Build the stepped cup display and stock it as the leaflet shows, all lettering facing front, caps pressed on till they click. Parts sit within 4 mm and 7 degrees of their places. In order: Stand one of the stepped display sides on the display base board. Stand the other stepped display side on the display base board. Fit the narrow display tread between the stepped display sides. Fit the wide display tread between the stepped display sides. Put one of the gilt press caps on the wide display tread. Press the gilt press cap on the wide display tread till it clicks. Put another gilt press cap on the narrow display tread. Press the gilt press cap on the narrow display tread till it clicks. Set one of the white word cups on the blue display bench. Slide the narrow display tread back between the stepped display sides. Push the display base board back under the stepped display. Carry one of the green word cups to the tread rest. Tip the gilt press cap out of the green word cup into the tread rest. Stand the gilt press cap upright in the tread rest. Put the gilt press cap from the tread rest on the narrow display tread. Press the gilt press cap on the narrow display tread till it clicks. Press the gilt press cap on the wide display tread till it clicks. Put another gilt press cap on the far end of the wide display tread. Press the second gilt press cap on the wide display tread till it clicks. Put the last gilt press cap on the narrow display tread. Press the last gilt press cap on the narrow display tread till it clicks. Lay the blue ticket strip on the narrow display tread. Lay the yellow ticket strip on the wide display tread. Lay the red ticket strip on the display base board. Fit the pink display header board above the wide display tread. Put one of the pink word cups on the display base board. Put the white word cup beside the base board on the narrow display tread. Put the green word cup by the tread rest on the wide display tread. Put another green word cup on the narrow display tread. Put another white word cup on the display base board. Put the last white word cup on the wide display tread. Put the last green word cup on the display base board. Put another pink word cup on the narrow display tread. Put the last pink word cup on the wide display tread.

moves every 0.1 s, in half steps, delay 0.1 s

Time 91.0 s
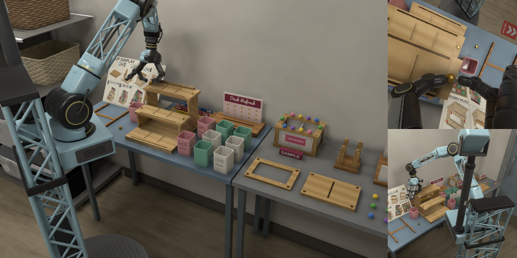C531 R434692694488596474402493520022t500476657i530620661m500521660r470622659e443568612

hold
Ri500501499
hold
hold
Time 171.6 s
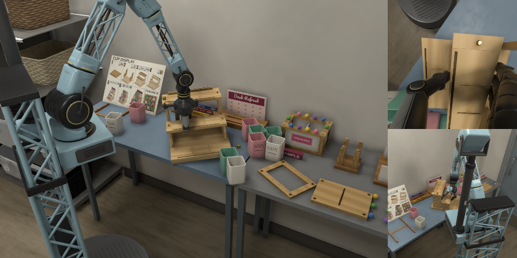C531 R483722616499600502488498599092t500485675i530600673m500601673r470600673e435551595

R478502513
R472502518
R465502525500500500500
R462502530498506500500
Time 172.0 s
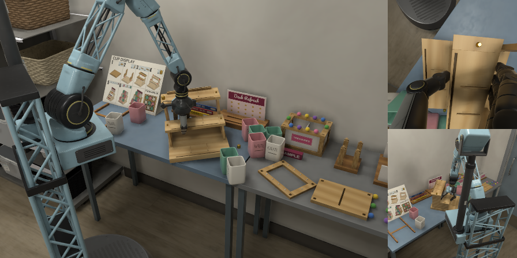C531 R480722618499600502489498599092t500485675i530600673m500601673r470599673e433550596

R460502532498510500500
R460502532500512500500
R462502532500512500500
R464502531500514502500
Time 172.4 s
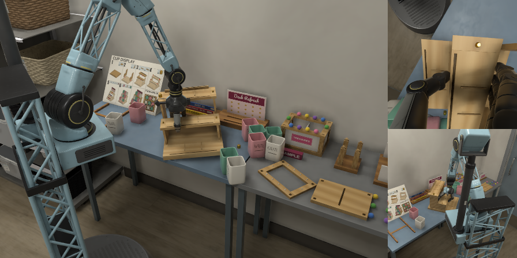C531 R473722623499600502498498600092t500485675i530600673m500601673r470600673e429549599

R464502533498514502500
R464502533498514500500
R464502533500514500500
R465502535500516500500e465504527
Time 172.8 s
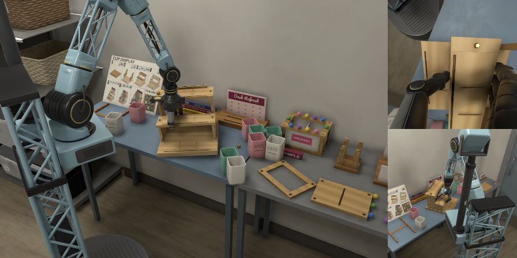C531 R466722629499600502510498599092t500485675i530599674m500601673r470601673e422549604

R464502533500516500500
R465502535500516500500
R466502535500516500500
R468502533500516500500
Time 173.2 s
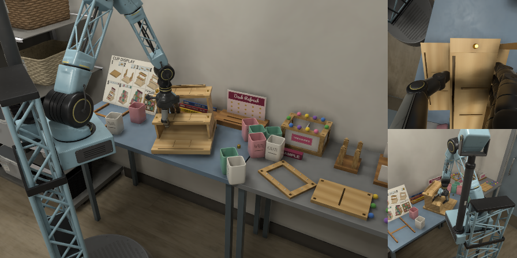C531 R459722635499600502522498598092t500485675i530598674m500601673r470602672e416550608

R466502535500516500500
R466502535500516500500
R466502535500516500500
R468502533500516500500r500488506
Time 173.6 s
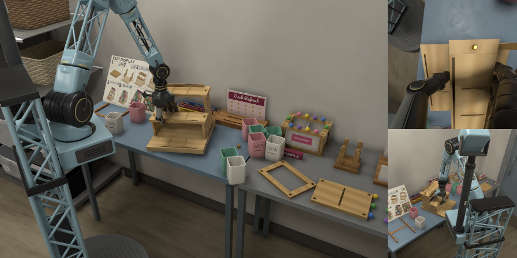C531 R454722640499600502532498595092t500485675i530598674m500601673r470603672e412550611

R472502530500514500500
R476500528500512500500i500492503
R483500523500508500500i500493503r500486506
R490500514
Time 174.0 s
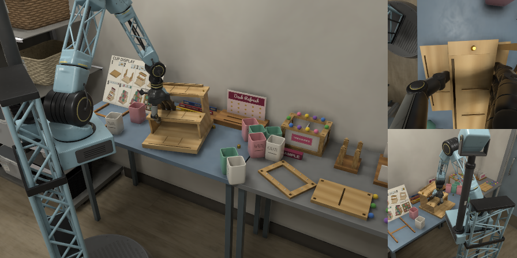C531 R449722645500600502541498591092t500486675i530597674m500601673r470602672e405551614

R493500509500502500500
hold
hold
hold
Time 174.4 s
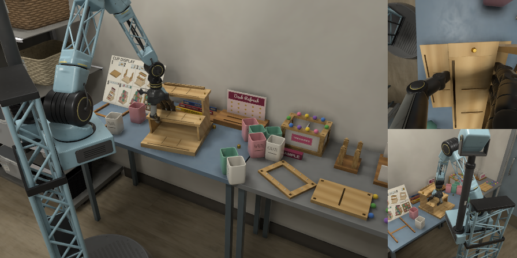C531 R449722645500600502542498591092t500485675i530597674m500601673r470602672e405551614

Rt500499498i500508496m500506497r500505497
Rt500488499i500515492m500510494r500508496
Rt500490498i500515492m500513492r500510494
Rt500489498i500508495m500504497r500505497
Rt500492500i500498501m500498501r500499501
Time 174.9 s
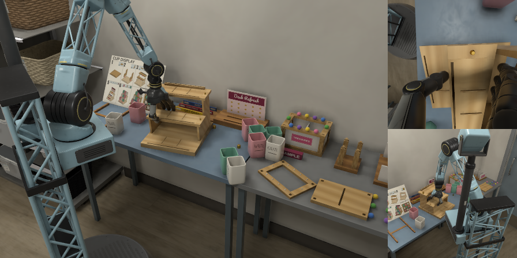C531 R448722646500600502542498591110t500477674i530611667m500611667r470610667e404551615

Rt500496502i500495503m500495504r500496503
Rt500499502i500495503m500496503r500496503
Rt500501502r500497502
Rt500502501
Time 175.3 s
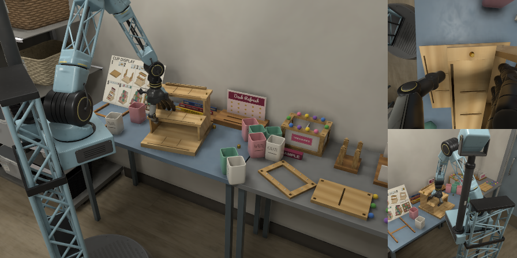C531 R448722646500600502542498591112t500472675i530608669m500607670r470608669e404551615

Rr500499501
hold
hold
R508502497500496500500
R515504494500492500500
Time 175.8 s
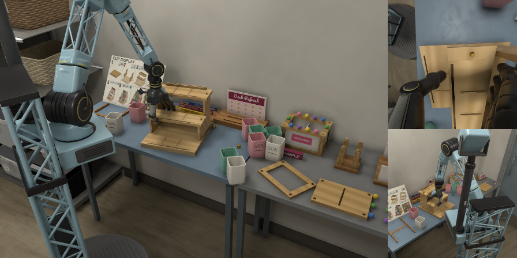C531 R449722646500600502541498591109t500474676i530606670m500606671r470606671e405551615

R521504491498490500500
R521504491498490500500
R515504494500492498500
R511502494500494498500
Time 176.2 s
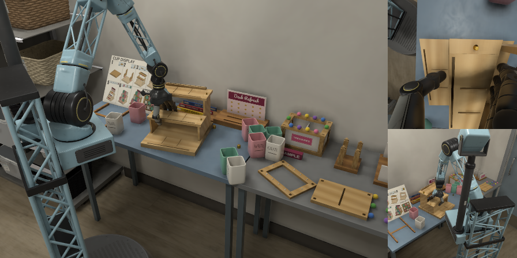C531 R453723644500600501535499594109t500474676i530606670m500606671r470606671e408552615

R506500497
hold
hold
hold
Rt500518497i500487507m500486507r500487507
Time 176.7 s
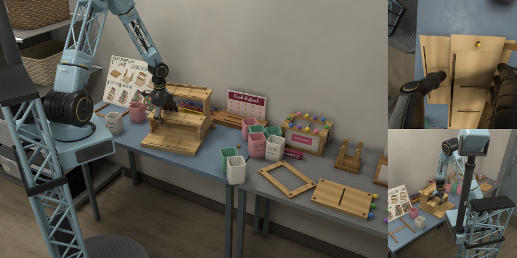C531 R454724644500600501533499594109t500474676i530606670m500606671r470606671e409552615

Rt500520494i500488506m500491505r500492504
Rt500520494m500492504
Rt500522490i500493503m500494502r500497501
Rt500523489i500491504m500494502r500495502
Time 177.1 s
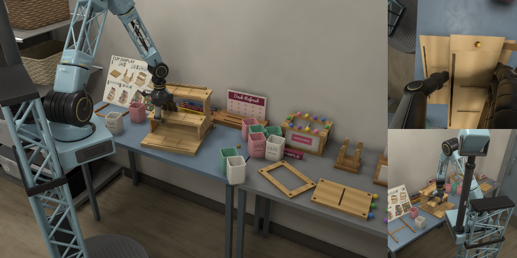C531 R454724644500600501534499594093t500484674i530600673m500600673r470601673e409552615

Rt500523488
Rt500521490
Rr500493503
Ri500489505
hold
